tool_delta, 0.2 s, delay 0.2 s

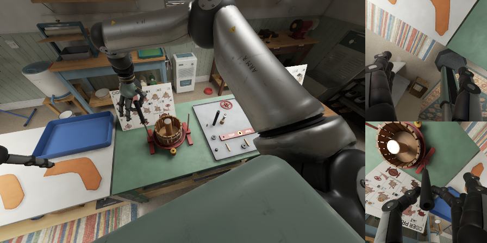R -214 431 421, -2 100 -2, -57 -3 -82, 15, tips 0 -17 144, 23 78 145, 0 15 146, -23 79 145. L -474 376 81, -16 98 -13, 77 21 60, 126, tips 0 76 145, 23 -74 147, 0 -74 147, -23 -74 147. Base. Head -24 52. Camera 1594, 1 79 61, 100 -2 0

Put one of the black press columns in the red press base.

R501499511500500500485t500518492i500500500m500470485r500500500 L500500500 B500500500
